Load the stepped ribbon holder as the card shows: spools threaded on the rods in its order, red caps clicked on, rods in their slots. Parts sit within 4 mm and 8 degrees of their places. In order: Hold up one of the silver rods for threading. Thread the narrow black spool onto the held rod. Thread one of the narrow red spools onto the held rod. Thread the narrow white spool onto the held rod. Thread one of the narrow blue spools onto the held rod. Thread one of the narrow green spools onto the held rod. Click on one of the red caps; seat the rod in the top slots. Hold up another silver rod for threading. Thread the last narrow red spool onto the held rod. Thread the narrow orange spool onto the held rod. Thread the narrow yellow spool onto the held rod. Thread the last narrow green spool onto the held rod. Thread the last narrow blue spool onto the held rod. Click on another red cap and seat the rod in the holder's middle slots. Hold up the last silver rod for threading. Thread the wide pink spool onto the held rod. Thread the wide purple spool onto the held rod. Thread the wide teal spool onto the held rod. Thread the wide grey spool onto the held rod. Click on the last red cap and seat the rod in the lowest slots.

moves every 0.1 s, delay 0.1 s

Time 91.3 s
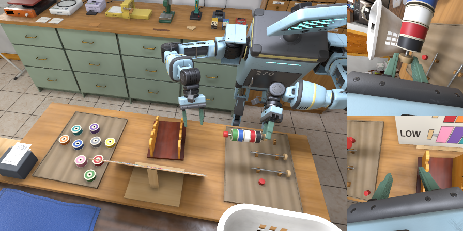C546 R522695421510587451402501482062e493663520 L595690398471546416501588548030e686658428

hold
R501500500
hold
B500498500
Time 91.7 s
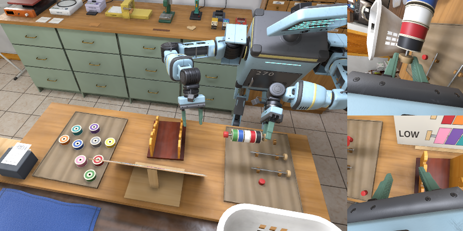C546 R522695421509587451402499481062e493663521 L595690397471546416501588548030e686659428

B500495500
B500491500
B500487500
B500484501
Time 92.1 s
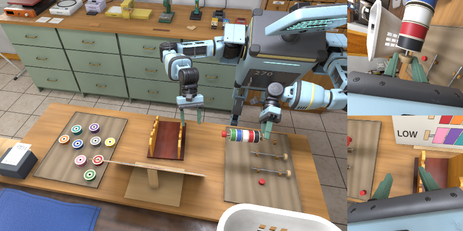C546 R520695422509587451402499481062e491663521 L592690398471546416501588548030e684659428

B501480501
B501477501
B501474501
B500472501
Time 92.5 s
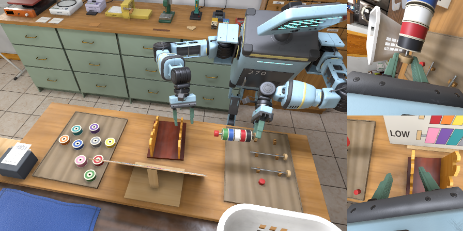C546 R511695423509587451402499481062e483663522 L583690399472546416501588548030e676658430

B500470501
B500467501
B501465501
B501464501
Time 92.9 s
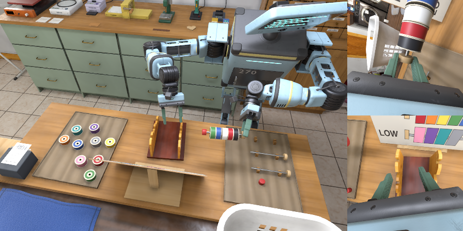C546 R498695424509587451402499481062e470663523 L570690401472546416500588548030e663658432

B501463501
B501462501
L500499500 B501462501
B500462501
